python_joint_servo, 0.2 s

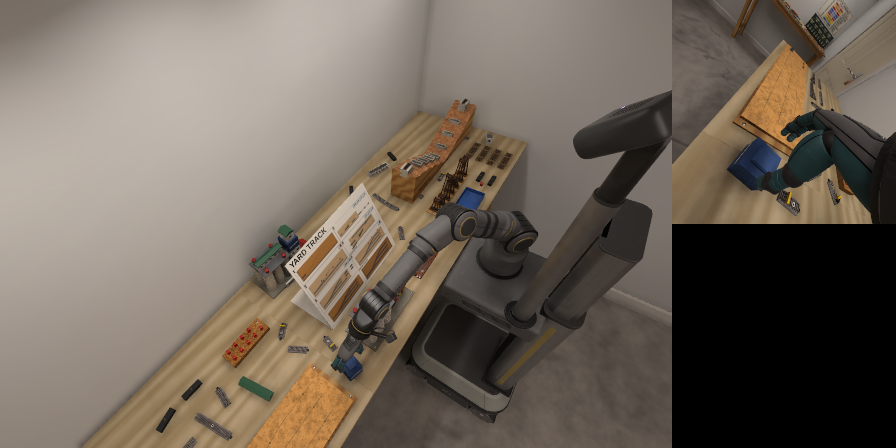R joints -49 52 28 69 -26 28 4, 285 570 89, 0 0 -100, 25 97 0, 63, tips 13 2 105, 17 77 106, 3 77 105. Torso joints 571. Base. Camera 54 818 1091, 44 -49 -76, -80 -59 -8
arm.servo_j([-0.849, 0.903, 0.491, 1.199, -0.461, 0.492, 0.062])
arm.gripper.move(0.063)
arm.move_thumb(0.013, 0.002, 0.105)
arm.move_index(0.017, 0.077, 0.106)
arm.move_middle(0.003, 0.077, 0.105)
torso.move(0.571)
base.move(0.000, 0.000, 0.000)

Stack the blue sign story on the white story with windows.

arm.servo_j([-0.849, 0.913, 0.486, 1.204, -0.464, 0.476, 0.063])
arm.move_index(0.018, 0.077, 0.106)
arm.move_middle(0.003, 0.078, 0.105)
